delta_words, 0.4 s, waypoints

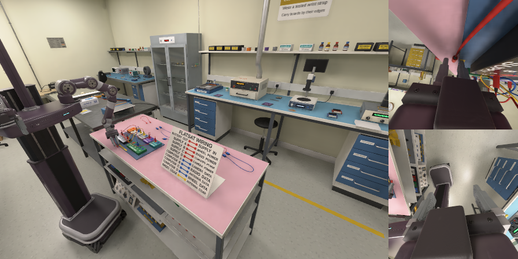R -839 349 627, 0 100 0, -34 0 -94, 94. L -694 745 1166, 44 70 -56, 78 1 62, 25. Base. Camera 773, -2 47 88, 100 3 0

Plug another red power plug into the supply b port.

R right 0 L left 9 up 1 near 7 tipaway 0 B500500500
